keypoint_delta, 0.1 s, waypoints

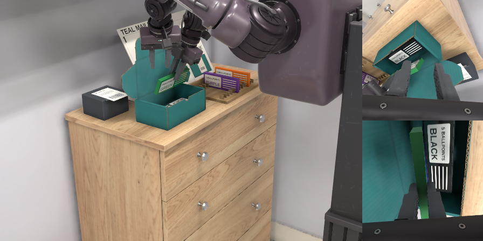R -34 544 1647, -36 92 15, 74 38 -56, 12. L -71 447 1460, -6 91 42, -99 0 -14, 32. Base. Camera 1647, -1 40 92, 100 2 0

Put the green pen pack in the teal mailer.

R498500502503502498497498502 L500500500504500500495500499 B499500500
